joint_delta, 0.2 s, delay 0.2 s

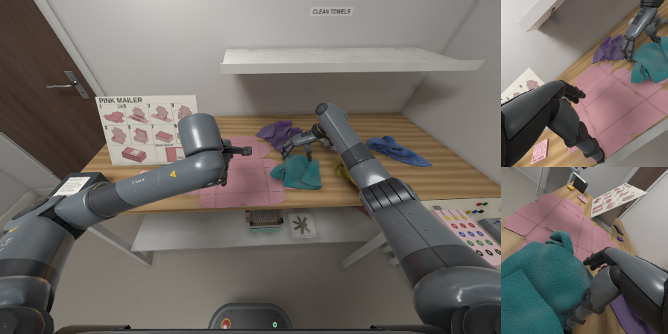R joints 55 29 -19 51 74 -85 -66, 693 -210 48, 0 0 -100, 20 98 0, 96, tips 17 -13 122, 29 106 123, 6 107 125, -18 107 121. L joints 46 49 -46 135 37 -101 74, 499 78 182, 0 0 -100, -100 0 0, 96, tips 17 13 122, 29 -106 123, 6 -107 125, -18 -107 121. Torso joints 607. Base. Head 0 46. Camera 131 -1 563, 70 0 -72, 0 -100 0

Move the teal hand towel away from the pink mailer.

R500491497474498513480500 L500500500499500500500500 B500500500 E499500
